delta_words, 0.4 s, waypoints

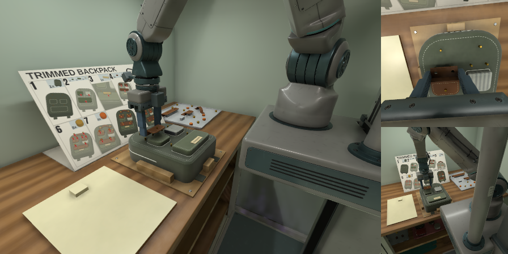R -116 217 479, 0 100 1, 50 -1 87, 53. Base. Camera 324, 1 40 92, 100 -3 0

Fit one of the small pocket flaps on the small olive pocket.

R down 2 near 3 tipaway 0 close 11 B500500500
